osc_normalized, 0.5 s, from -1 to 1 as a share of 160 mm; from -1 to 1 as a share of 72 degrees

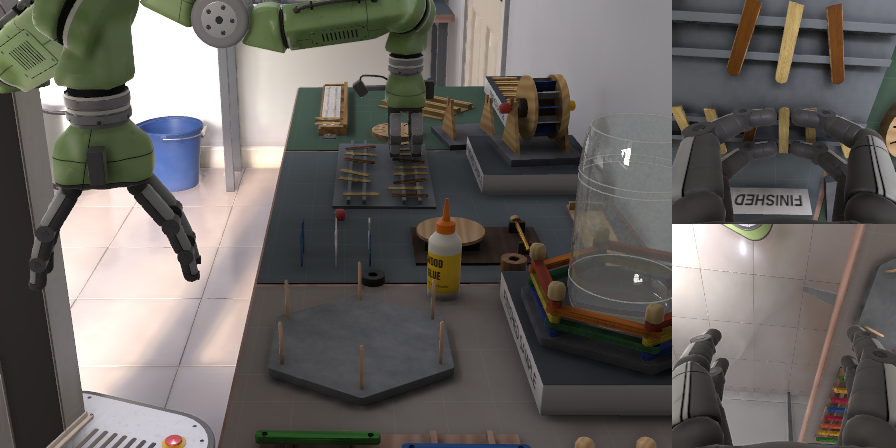R 462 -417 129, 0 0 -100, 89 45 0, 126, tips 18 -74 147, 18 74 147, -18 74 147, -18 -74 147. L 532 350 13, 0 0 -100, -34 94 0, 13, tips 19 14 130, 18 -15 131, -18 -14 130, -18 14 131. Base. Camera 951 -1078 503, -33 86 -39, 93 35 -1

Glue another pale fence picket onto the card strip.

[0.000, 0.000, 0.000, 0.000, 0.000, 0.000, -1.00, 0.000, 0.000, 0.000, 0.000, 0.000, 0.000, 0.000, 0.000, 0.000, 0.000, 0.000, 0.000, 0.001, 0.004, -0.005, 0.000, 0.000, 0.000, 0.81, 0.000, 0.000, 0.000, 0.000, 0.008, -0.001, 0.000, 0.000, 0.000, 0.000, -0.007, -0.002, 0.000, 0.000, 0.000]
